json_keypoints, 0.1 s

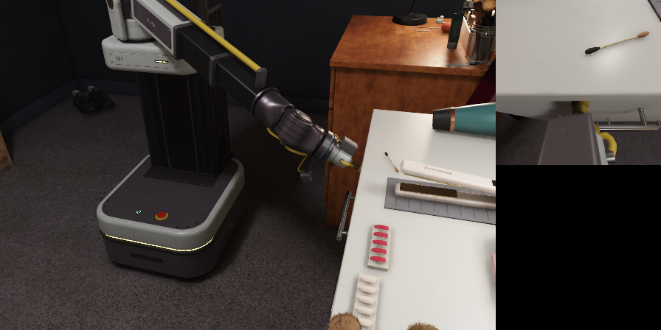R 495 780 140, -1 87 -50, 97 13 20, 40. Camera 1360 807 687, -80 -28 -53, -31 95 -4
{"arm": {"points": [496.8, 676.4, 200.2, 466.2, 776.6, 134.4, 524.5, 784.3, 146.5]}}

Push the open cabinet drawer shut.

{"arm": {"points": [496.8, 678.5, 200.1, 466.1, 778.6, 134.3, 524.3, 786.4, 146.3]}}
